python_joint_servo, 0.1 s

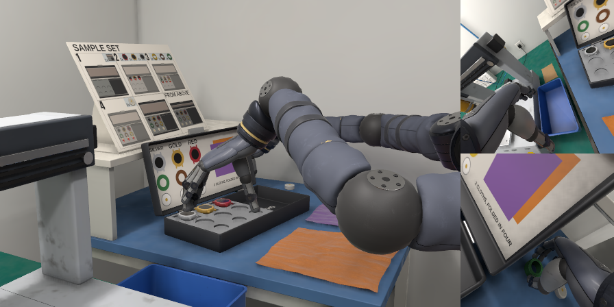R joints 62 80 -63 47 107 -48 -31, 507 -746 23, 9 -2 -100, 98 -20 9, 35, tips 15 21 124, 24 70 125, 6 72 125, -10 40 62, -21 39 56. L joints 89 5 -70 85 55 -91 58, 572 -88 165, 0 0 -100, -97 26 0, 96, tips 15 12 123, 21 -106 124, 4 -106 125, -13 -107 122, -28 -104 102. Torso joints 596. Base. Camera 584 754 432, -3 -98 -20, -100 3 0
right.servo_j([1.085, 1.396, -1.104, 0.820, 1.867, -0.843, -0.534])
right.gripper.move(0.035)
right.move_thumb(0.015, 0.021, 0.124)
right.move_index(0.024, 0.070, 0.125)
right.move_middle(0.006, 0.072, 0.125)
right.move_ring(-0.010, 0.040, 0.062)
right.move_little(-0.021, 0.039, 0.056)
left.servo_j([1.556, 0.095, -1.226, 1.485, 0.955, -1.591, 1.014])
left.gripper.move(0.096)
left.move_thumb(0.015, 0.012, 0.123)
left.move_index(0.021, -0.106, 0.124)
left.move_middle(0.004, -0.106, 0.125)
left.move_ring(-0.013, -0.107, 0.122)
left.move_little(-0.028, -0.104, 0.102)
torso.move(0.596)
base.move(0.000, 0.000, 0.000)

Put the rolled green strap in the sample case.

right.servo_j([1.087, 1.396, -1.103, 0.820, 1.865, -0.845, -0.533])
right.gripper.move(0.019)
right.move_thumb(0.015, 0.029, 0.123)
right.move_index(0.023, 0.066, 0.124)
right.move_middle(0.006, 0.066, 0.124)
right.move_ring(-0.010, 0.040, 0.060)
right.move_little(-0.020, 0.040, 0.054)
